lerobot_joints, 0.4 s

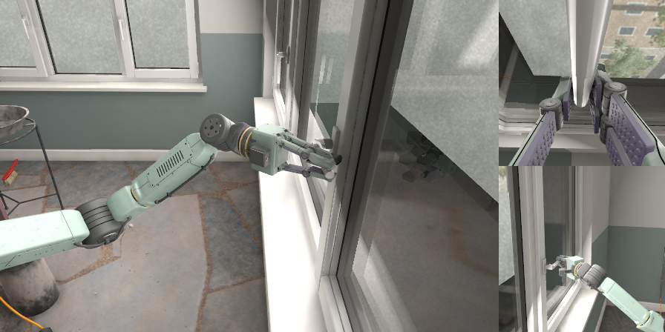R joints -65 61 43 89 76 54 -53, 872 180 1067, 80 -61 0, 1 2 100, 16. Torso joints 587. Camera 727 -340 1366, 1 87 -49, 100 -1 1
{"j1.pos": -65.0, "j2.pos": 61.3, "j3.pos": 43.0, "j4.pos": 89.5, "j5.pos": 76.0, "j6.pos": 53.7, "j7.pos": -53.5, "grip.pos": 13, "t1.pos": 587.0}

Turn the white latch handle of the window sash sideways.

{"j1.pos": -64.7, "j2.pos": 61.0, "j3.pos": 42.7, "j4.pos": 89.2, "j5.pos": 75.3, "j6.pos": 53.1, "j7.pos": -53.7, "grip.pos": 1, "t1.pos": 587.5}
